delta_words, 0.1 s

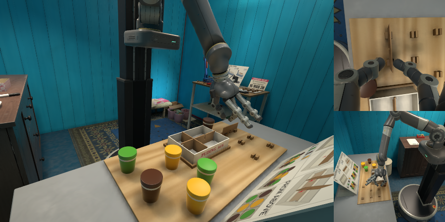R 286 239 645, 37 92 10, 51 -11 -85, 16, tips 0 -21 176, 30 124 157, 0 18 178, -30 124 157. Base. Camera 341, 3 34 94, 100 -8 0

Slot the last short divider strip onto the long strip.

R right 12 down 2 away 8 tipnear 1 ccw 6 tipleft 1 open 1t500500500i500500500m500500500r500500500 B500500500
